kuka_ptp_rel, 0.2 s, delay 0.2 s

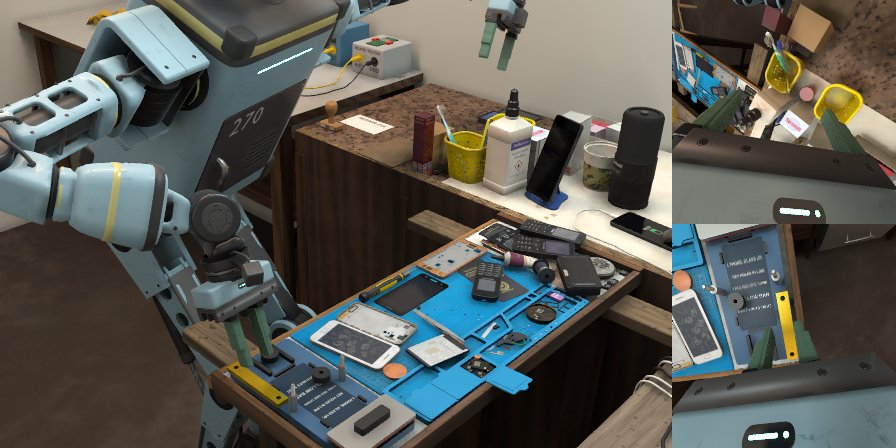R joints 80 92 -76 136 -127 63 67, 377 -410 832, 36 -8 -93, -21 -98 0, 28. L joints 96 94 -56 94 120 -101 3, 368 516 1025, -2 -46 -89, 6 89 -46, 110. Torso joints 398. Base. Camera 945 -1145 1535, -45 76 -47, 86 51 0

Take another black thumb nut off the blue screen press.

R: PTP_REL {A1 0.19, A2 -1.11, A3 1.21, A4 -2.48, A5 4.96, A6 -1.12, A7 -12.76}
R: GRIP(30.9)
L: PTP_REL {A1 0.00, A2 0.05, A3 -0.02, A4 0.01, A5 0.03, A6 0.02, A7 -0.04}
